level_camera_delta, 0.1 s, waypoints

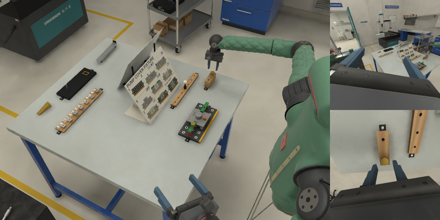R 281 1376 1632, -1 100 0, -94 -1 34, 43. L 9 798 443, -53 7 85, 82 30 49, 110. Base. Camera 1491, -2 74 67, 100 3 0

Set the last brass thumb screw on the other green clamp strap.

R501510500501492498500 L501500500500500500500 B500500500
